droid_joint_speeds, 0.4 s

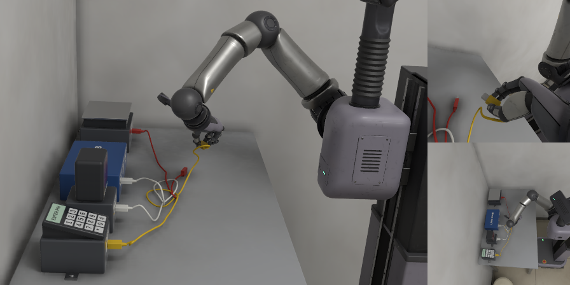R joints 139 9 40 98 135 107 23, 401 -129 124, 13 -39 -91, -81 -57 13, 12, tips 14 29 103, 20 53 105, 5 53 105, -8 36 47. Torso joints 697. Base. Camera 495 1254 649, -8 -93 -35, -100 6 6

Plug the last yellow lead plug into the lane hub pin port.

[0.13, 0.14, 0.05, 0.26, -0.53, -0.31, -0.32, 1.00, 0.000, 0.000, 0.000, 0.000, 0.000, 0.000, 0.000, 0.000, 0.000, 0.000, 0.000, 0.000, 0.000, 0.000, 0.000, 0.000]
